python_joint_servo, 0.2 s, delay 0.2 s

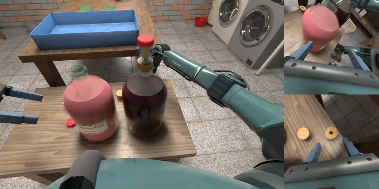R joints 57 26 -52 53 -106 62 -44, 655 -184 671, 32 42 -85, 83 -56 4, 67. L joints 33 49 -18 108 -72 88 -30, 414 176 862, -4 -80 -59, -94 -18 30, 110. Torso joints 237. Base. Camera 104 -25 1164, 64 -21 -74, -32 -95 0
right.servo_j([1.000, 0.449, -0.913, 0.927, -1.851, 1.088, -0.762])
right.gripper.move(0.067)
left.servo_j([0.578, 0.858, -0.313, 1.892, -1.263, 1.537, -0.519])
left.gripper.move(0.110)
torso.move(0.237)
base.move(0.000, 0.000, 0.000)

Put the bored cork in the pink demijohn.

right.servo_j([0.955, 0.361, -0.866, 0.799, -1.809, 0.914, -0.861])
